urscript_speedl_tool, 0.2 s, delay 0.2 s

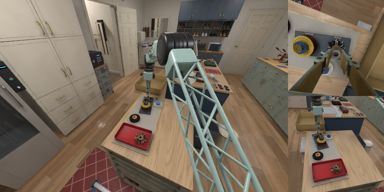R 46 577 871, 0 100 1, 20 -1 98, 33. Camera 719, 0 59 81, 100 0 0

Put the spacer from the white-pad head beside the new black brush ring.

speedl(in_tool([0.059, -0.203, -0.002, 0.00, 0.00, 0.00]), a=5)
rq_move(222)
